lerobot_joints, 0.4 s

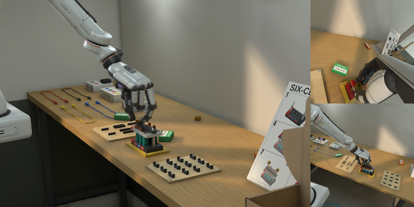R joints 20 11 130 -77 28 94, 515 -241 104, -1 0 -100, 52 -86 0, 26, tips 21 43 177, 34 90 178, 9 90 178, -14 58 92, -31 57 82. Torso joints 510. Camera -331 -1728 567, 51 83 -24, 85 -53 -3
{"j1.pos": 20.3, "j2.pos": 10.9, "j3.pos": 130.3, "j4.pos": -77.2, "j5.pos": 27.6, "j6.pos": 93.9, "grip.pos": 19, "thumb_x.pos": 21.3, "thumb_y.pos": 42.9, "thumb_z.pos": 176.9, "index_x.pos": 33.8, "index_y.pos": 90.5, "index_z.pos": 178.2, "middle_x.pos": 8.5, "middle_y.pos": 90.1, "middle_z.pos": 177.8, "ring_x.pos": -13.9, "ring_y.pos": 57.5, "ring_z.pos": 91.6, "little_x.pos": -31.1, "little_y.pos": 56.9, "little_z.pos": 81.8, "t1.pos": 510.0}

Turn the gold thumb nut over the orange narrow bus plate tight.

{"j1.pos": 27.0, "j2.pos": 9.3, "j3.pos": 133.2, "j4.pos": -86.4, "j5.pos": 8.7, "j6.pos": 92.1, "grip.pos": 19, "thumb_x.pos": 21.6, "thumb_y.pos": 42.9, "thumb_z.pos": 176.8, "index_x.pos": 33.8, "index_y.pos": 90.2, "index_z.pos": 178.1, "middle_x.pos": 8.5, "middle_y.pos": 89.5, "middle_z.pos": 177.4, "ring_x.pos": -13.9, "ring_y.pos": 57.5, "ring_z.pos": 94.0, "little_x.pos": -30.0, "little_y.pos": 55.8, "little_z.pos": 84.2, "t1.pos": 510.0}
